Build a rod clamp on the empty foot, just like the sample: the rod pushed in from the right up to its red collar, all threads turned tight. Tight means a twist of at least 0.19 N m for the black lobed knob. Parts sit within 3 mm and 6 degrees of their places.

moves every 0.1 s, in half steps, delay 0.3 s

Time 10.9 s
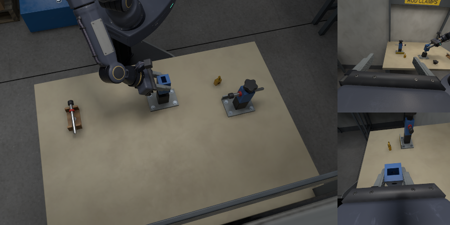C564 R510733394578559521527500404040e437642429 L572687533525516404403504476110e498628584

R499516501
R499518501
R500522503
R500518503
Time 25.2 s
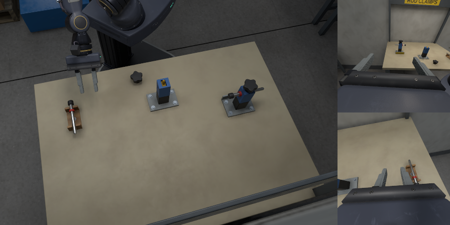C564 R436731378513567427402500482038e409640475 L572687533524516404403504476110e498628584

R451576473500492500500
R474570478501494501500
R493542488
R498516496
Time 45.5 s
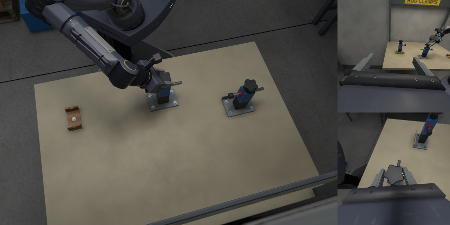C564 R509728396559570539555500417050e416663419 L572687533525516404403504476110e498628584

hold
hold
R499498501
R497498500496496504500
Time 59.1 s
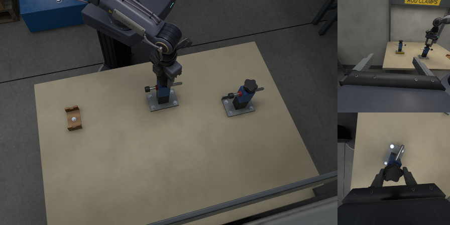C564 R506728393500600500560500420050e440644426 L572687533525516404403504476110e498628584

R499498501500572500500
hold
hold
R499498501500500500500
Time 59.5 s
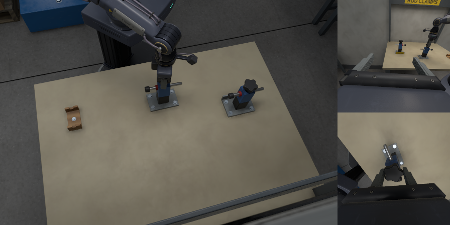C564 R506728393500600500487500401050e441643427 L572687533525516404403504476110e498628584

R499498501500500500513
hold
hold
hold
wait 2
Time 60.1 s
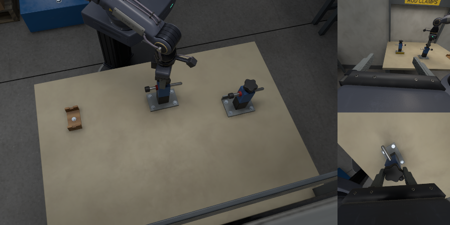C564 R506728393500600500482500402054e441642427 L572687533525516404403504476110e498628584

R500500503500494500500
R500500503500456500500
R499500501500414500500
R500498500499392499500
R500498503500388500500
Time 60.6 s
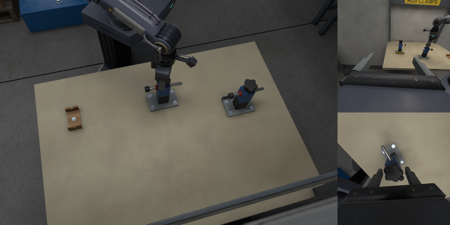C564 R506728393500600500483500401063e441642427 L572687533525516404403504476110e498628584

R500498503500386500500
R499500501500386500500
R499500501500388500500e484524479
R499500501500390500500
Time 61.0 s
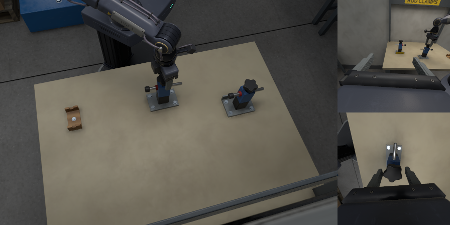C564 R506728393500600500549500413063e438646424 L572687533525516404403504476110e498628584

R500498503500386500500
R497500503500386500500
R499500501500388500500
R499498501500388500500
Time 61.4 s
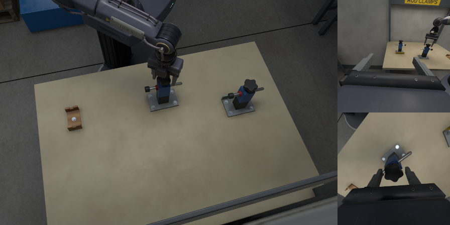C564 R506728393500600500599500486063e434653417 L572687533525516404403504476110e498628584

R499498501500390500500
R499498501500386500500
R499500501500388500500
R499498501500386500500e492546473
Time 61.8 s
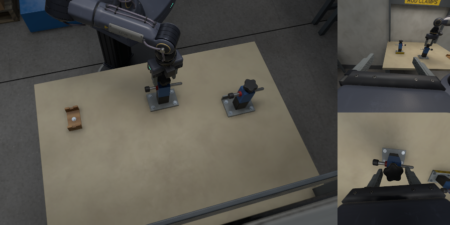C564 R506728393500600500585500553063e431659413 L572687532525516404403504476110e498628584

R499498501500386500500
R500500500500388500500
R501500501499388499500e501542479
R500498503499386499500
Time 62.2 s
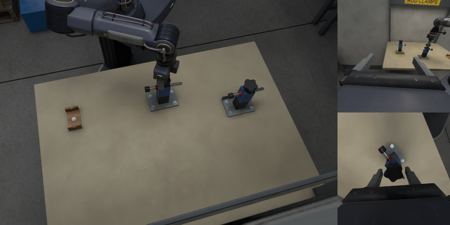C564 R506728393500600500509500600063e429670407 L572687532525516404403504476110e498628584

R500498503500386500500
R500498503499386501500
R501500501500388500500e503512494
R500498503500388500500
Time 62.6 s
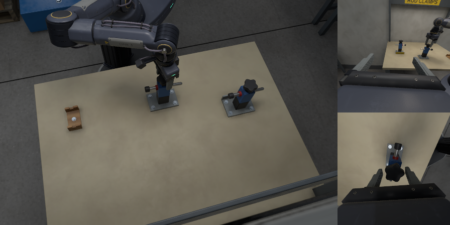C564 R506728393501600500434500575063e429678403 L572687532525516404403504476110e498628584

R499498501500388500500e500494503
R500498503499388499500
R497498503499388499500e497494503
R499500504500394500500
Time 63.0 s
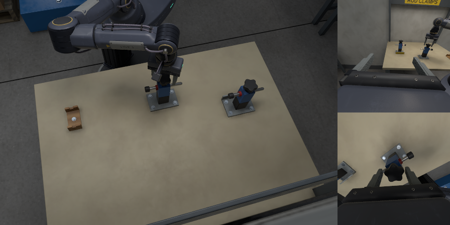C564 R506728393500600500401500515063e430680402 L572687532525516404403504476110e497628584

R499500501500430500500
hold
R499498501
R499498504500500500482
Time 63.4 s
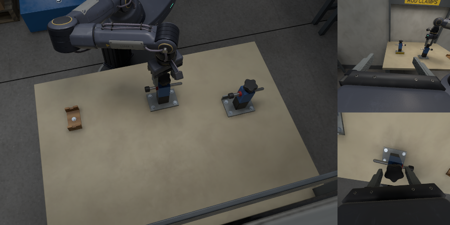C564 R506728393500600500424500435063e430681402 L572687532525516404403504476110e498628584

hold
hold
hold
hold
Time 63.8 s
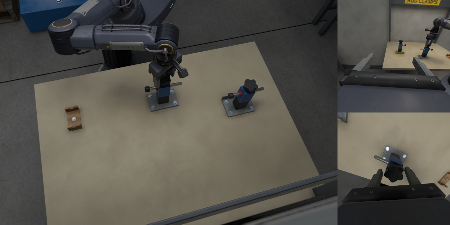C564 R506728393500600500428500431063e430681402 L572687532525516404403504476110e498628584

hold
R499498501500508500500
R500498500500546500494
R500498500500586500500
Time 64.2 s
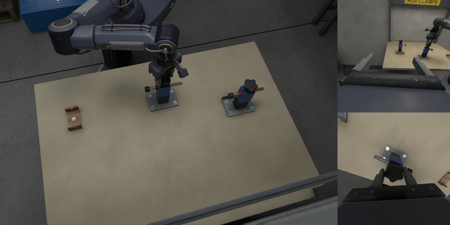C564 R506728393500600500428500431050e430681402 L572687532525516404403504476110e498628584

R500498500499610501500
R500498500499612501500
R500498500499614501500
R499498501500614500500
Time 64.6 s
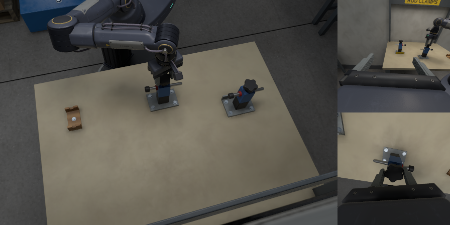C564 R506728393500600501406501465050e429675404 L572687532525516404403504476110e498628584

R499498501500612500500e503464520
R499498501500614500500
R499498501500616500500
R499498501500614500500
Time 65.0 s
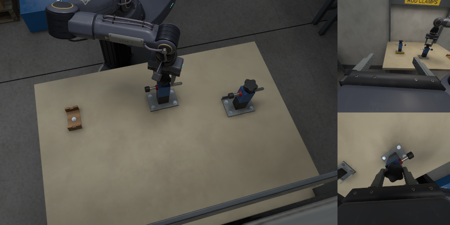C564 R506728393500600500406500534050e430669408 L572687532525516404403504476110e498628584

R499498501500612500500
R499498501500612500500
R500498503500614500500
R500498503500614500500
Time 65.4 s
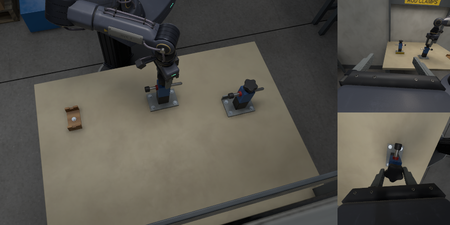C564 R506728393500600500469500595050e432658414 L572687532525516404403504476110e498628584

R500498503500616500500
R500498503500612500500
R500498503501612499500
R500498503500612497500
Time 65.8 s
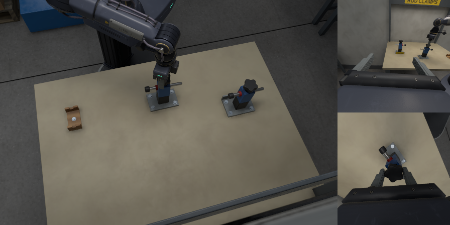C564 R506728393500600500548500588050e435651420 L572687532525516404403504476110e498628584

R500498503499616499500
R500498503500612500500
R501498501500612500500
R501498501499614499500e507492510
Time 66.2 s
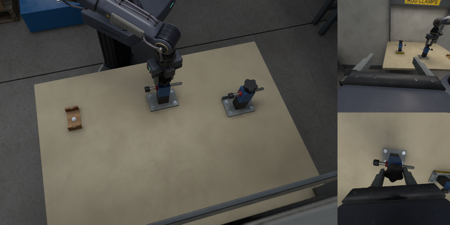C564 R506728393500600500594500535050e437646423 L572687532525516404403504476110e498628584

R501498501499612499500e497500503
R501498501499614499500
R501498501499614499500e497500500
R501498501499614499500
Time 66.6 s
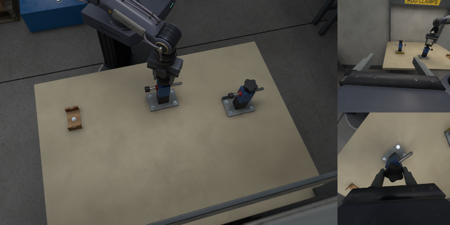C564 R506728393499600500591501458050e440644426 L572687533525516404403504476110e498628584

R501498501499616499500
R501498501499606499500
R501498501499570499500
hold
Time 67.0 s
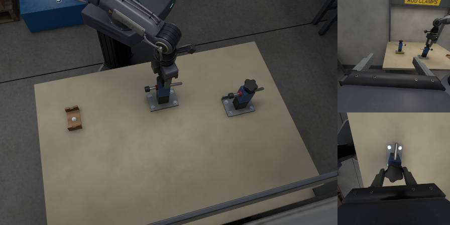C564 R506728394500600500522500402050e441643427 L572687532525516404403504476110e498628584

hold
hold
R500498500500500500513
hold
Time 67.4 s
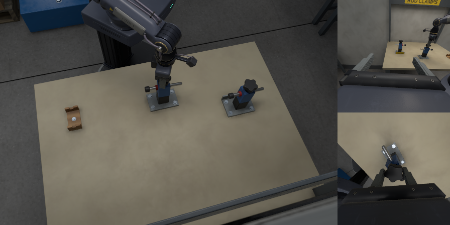C564 R506728394500600500481500402050e442642428 L572687532525516404403504476110e498628584

hold
hold
R499498501
hold
R497498503500476500500
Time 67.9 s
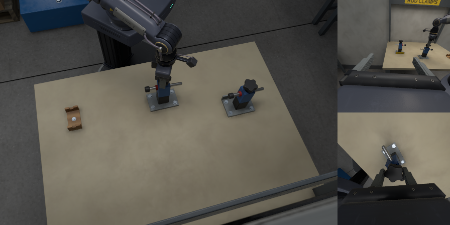C564 R506728393500600500481500402061e442642427 L572687533525516404403504476110e498628584

R499500501500432500500
R499500501500400500500
R497500500500388500500
R497498500500388500500
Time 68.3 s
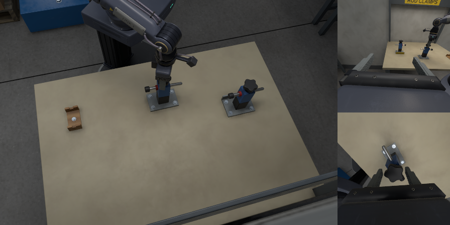C564 R506728394500600500493500400063e441643427 L572687533525516404403504476110e498628584

R497498500500388500500
R499498501500386500500
R499500501500388500500
R500500500500388500500
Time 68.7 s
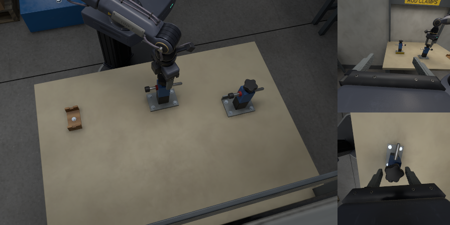C564 R506728393500600500566500425063e437647422 L572687533525516404403504476110e498628584

R500500500500388500500
R499498501500386500500
R499498501500388500500
R500498503500386500500
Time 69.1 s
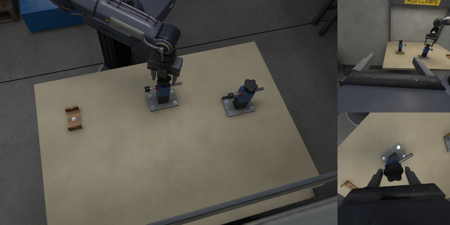C564 R506728393500600500600500495063e433654417 L572687533525516404403504476110e498628584

R500500503500388500500
R499500501500388500500
R499500501500386500500
R500498503500386500500
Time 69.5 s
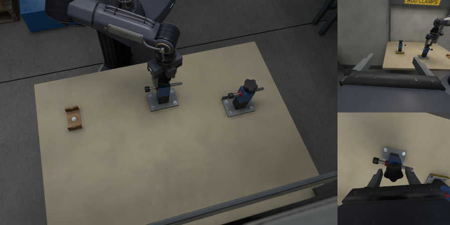C564 R506728393500600500579500562063e431660413 L572687532525516404403504476110e498628584

R500498503499386501500e499544475
R499498501499388501500
R499500501500388500500
R499498501500388500500
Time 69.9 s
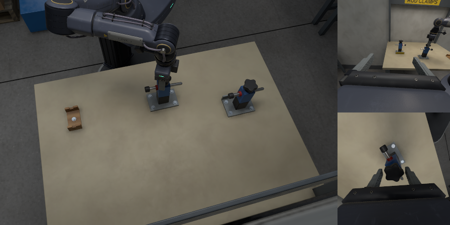C564 R506728393500600500500500600063e429670407 L572687532525516404403504476110e498628584

R499498501500388500500e501542482
R499498501500388500500e501530487
R499500501500386500500e500512494
R499498501500386500500
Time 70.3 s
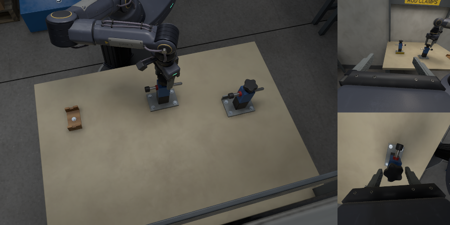C564 R506728393500600500428500570063e429678403 L572687532525516404403504476110e498628584

R499500501500386500500e500498500
R499500501500384500500
R499498501499388499500e497490506
R501498501500412500500
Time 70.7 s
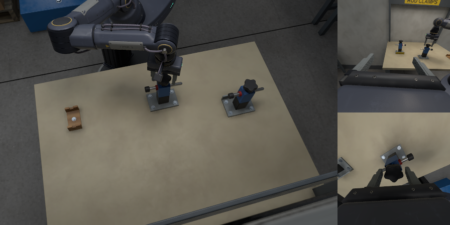C564 R506728393500600500400500507063e429681402 L572687532525516404403504476110e498627584

R499498501500452500500
hold
hold
R500498503500502500482
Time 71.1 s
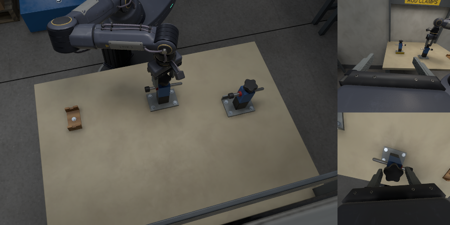C564 R506728393500600500423500436063e429680402 L572687532525516404403504476110e498628584

hold
hold
hold
R499498501
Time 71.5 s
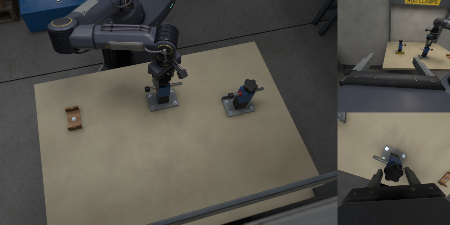C564 R506728393500600500427500432063e429680402 L572687532525516404403504476110e498628584

hold
R499498501500524500494
R499498501500566500500
R499498501500598500500
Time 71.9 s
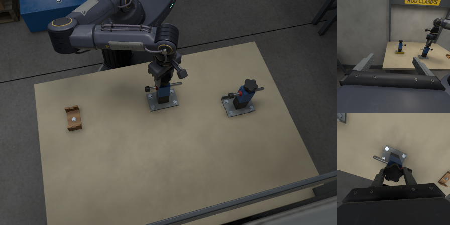C564 R506728393500600500427500432050e429680402 L572687532525516404403504476110e498628584

R500498503499612501500
R500498503499614501500
R500498503499614501500e502460521
R500498503500614500500
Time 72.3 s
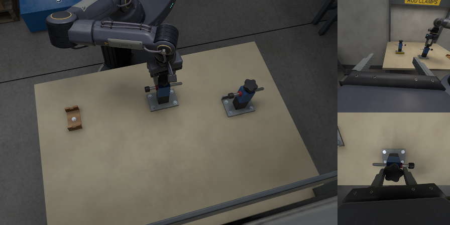C564 R506728393500600501401500485050e429674405 L572687532525516404403504476110e498628584

R500498503500614500500
R500498503500614500500
R500498503500612500500
R500498503500612500500
